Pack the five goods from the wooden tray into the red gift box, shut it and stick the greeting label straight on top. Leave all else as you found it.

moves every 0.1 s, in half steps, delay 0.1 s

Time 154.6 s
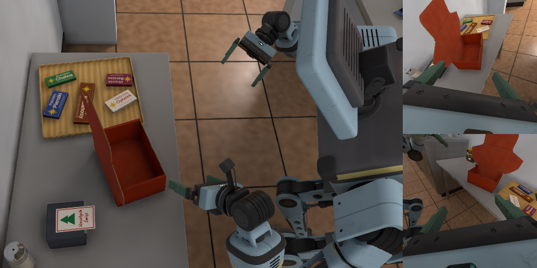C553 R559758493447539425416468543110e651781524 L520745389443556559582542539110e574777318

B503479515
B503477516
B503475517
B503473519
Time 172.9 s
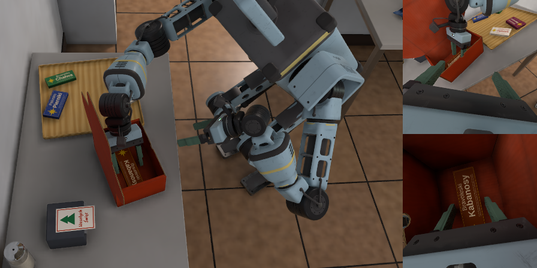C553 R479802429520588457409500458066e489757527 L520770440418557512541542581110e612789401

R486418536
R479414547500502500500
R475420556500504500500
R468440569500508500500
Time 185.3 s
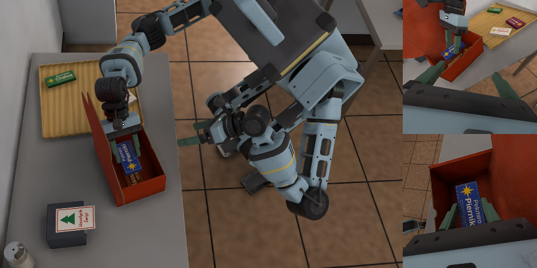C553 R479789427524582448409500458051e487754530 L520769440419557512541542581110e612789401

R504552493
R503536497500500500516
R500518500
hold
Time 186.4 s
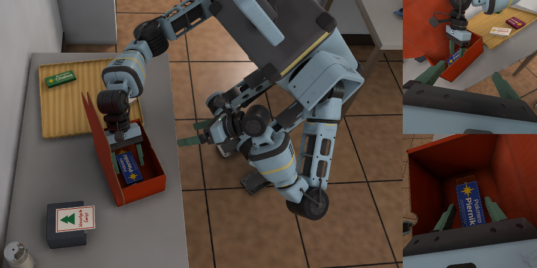C553 R479798427524582448409500458067e488760529 L520770440418557512541542581110e612789401

R482420541500502500500
R478420552500512500500
R478430561498522500500
R480452561498530500500
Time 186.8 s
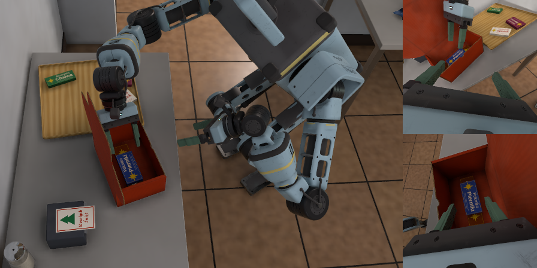C553 R475782435522582447408500462067e481754538 L520769440418557512541542581110e612789401

R483476556498534500500
R487492548498536500500
R489498547498536500500
R491500547500536500500
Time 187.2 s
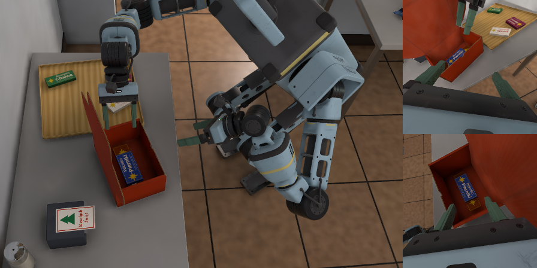C553 R472775448508581441401499486067e475753554 L520769440418557512541542581110e612789401

R491502549500536500500
R492504554498536502500
R493508556498536502500
R495510558498538500500
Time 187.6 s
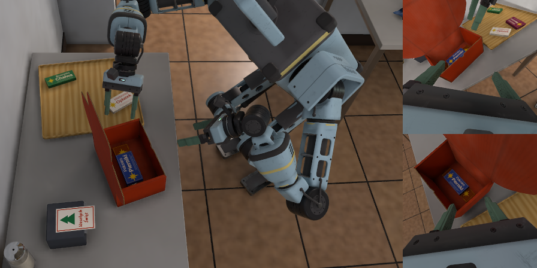C553 R470775459491580441401498513067e473754565 L520769440418557512541542581110e612789401

R498512561498538500500
R499516566498536500500
R501520570498536500500
R502522572498536500500
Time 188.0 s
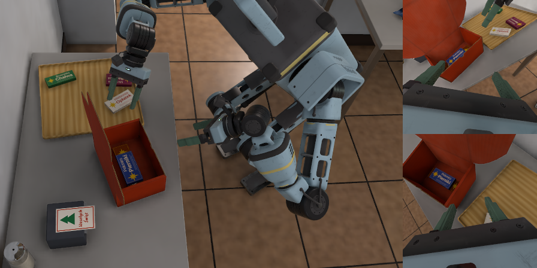C553 R469778473474579444409499540067e472757577 L520769440418557512541542581110e612789401

R505526575500536500500
R507530577500536500500
R507530576498534502500
R507524561498526502500e510506539
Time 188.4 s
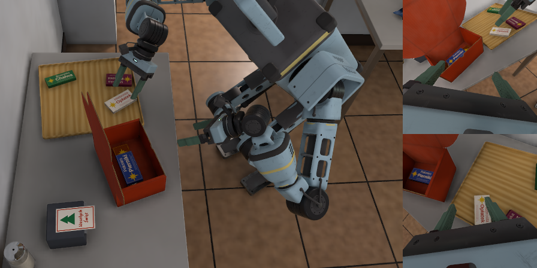C553 R470783489460578452423500564067e474760588 L520769440418557512541542581110e612789401

R505518542500518500500
R503510521
hold
R500500500500502500500
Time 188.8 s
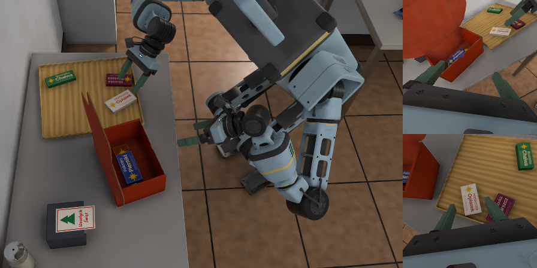C553 R471787499453577457433500574067e476762595 L520769440418557512541542581110e612789401

hold
hold
R488518489502498500496
R478540479
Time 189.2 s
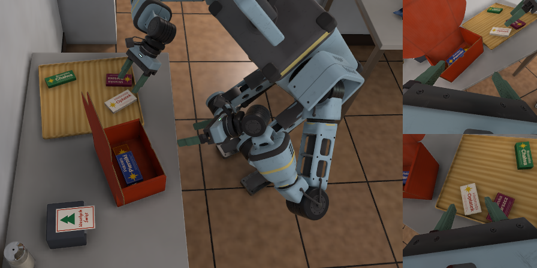C553 R471787499452577458434500575067e476762595 L520769440418557512541542581110e612789401

R473554473
R473556473
R482548481
R492538492
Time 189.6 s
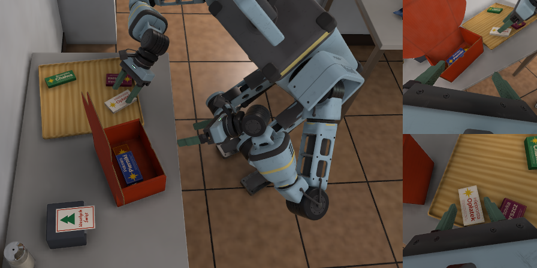C553 R466797494453578458433500574063e476767592 L520769440419557512541542581110e612789401

R497518497
R498506500
hold
R500500500500500500496
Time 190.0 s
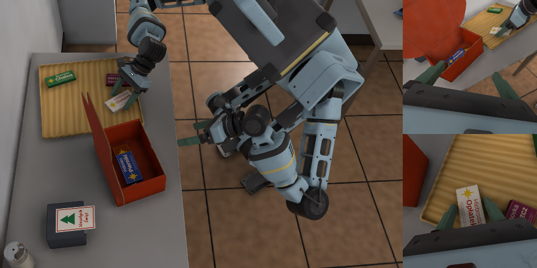C553 R465803493453577458433500574063e477769591 L520769440418557512541542581110e612789401

hold
R500498500500500500496
R500498500500500500496
hold
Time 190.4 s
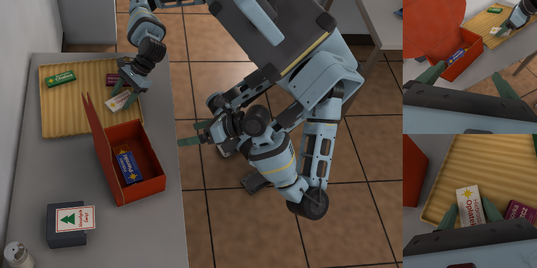C553 R465802493453577458433500574055e477769591 L520769440418557512541542581110e612789401

R500500500500500500496
hold
R500500500500500500496
hold
R500500500500500500496
hold
R500500500500500500506
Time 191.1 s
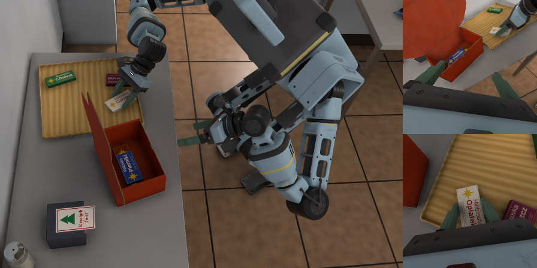C553 R465802493453577458433500574050e477769591 L520769440418557512541542581110e612789401

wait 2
R501478496e493484496
R500452490498498500506
R503428476500492498500
R505418462500484498500
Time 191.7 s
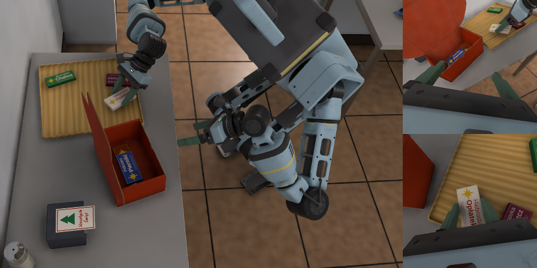C553 R465796491454577457432500573049e476766590 L520769440418557512541542581110e612789401

R504430448500474500500
R506450440500466500500
R506464438500464500500
R506472440498464500500e495480468
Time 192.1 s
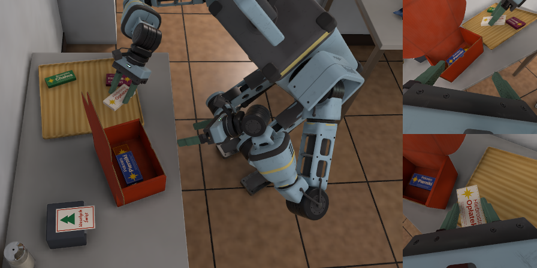C553 R466782479464578449418500558049e473760582 L520769440418557512541542581110e612789401

R507478444498464500500
R508480448500462500500
R507484452500462500500
R507488452498464500500
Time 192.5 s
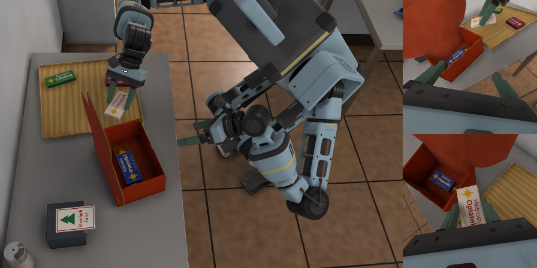C553 R467777467480578441405500532049e472756575 L520769440418557512541542581110e612789401

R506490454498464500500
R505492458500464500500
R507494461500464500500
R507496461500462500500
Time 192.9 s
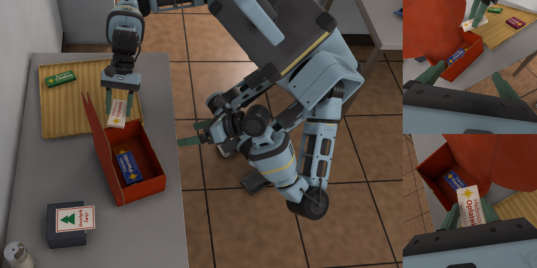C553 R469775458497578437400500506049e473755567 L520769440419557512541542581110e612789401

R506498463500462500500
R508502463498464502500
R509502459498464502500
R513502454500464500500
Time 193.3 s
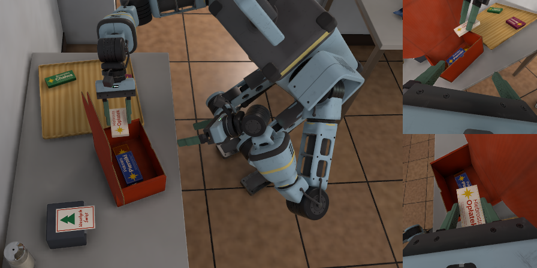C553 R470775449514577438403500477049e474755558 L520769440419557512541542581110e612789401

R522502437500470500500
R529502425500480502500
R530502433500490502500
R521500452
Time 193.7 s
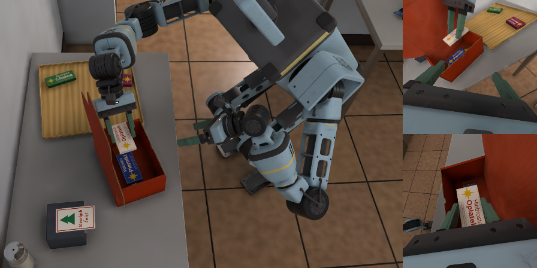C553 R476775435526577443409500459049e480752541 L520769440419557512541542581110e612789401

R509498477500500500500
R501500494
hold
R500500500
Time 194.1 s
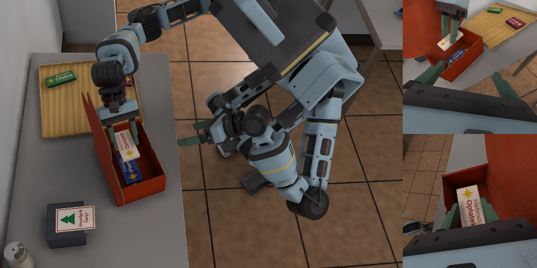C553 R477775430527577443409500458049e483750534 L520769440418557512541542581110e612789401

R500502500
R503516497
R504534491
R505552485
R508560483
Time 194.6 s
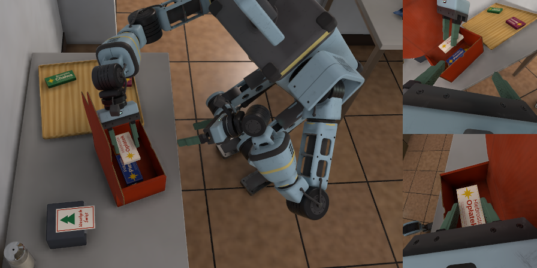C553 R478779429527578443409500458049e484752534 L520769440418557512541542581110e612789401

R507564485
R505558487
R504546493
R503532497500500500518
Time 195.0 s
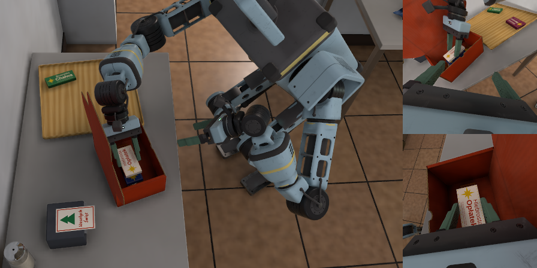C553 R479792426527577443409500458049e486758531 L520769440419557512541542581110e612789401

R500516500
hold
R500500500
hold
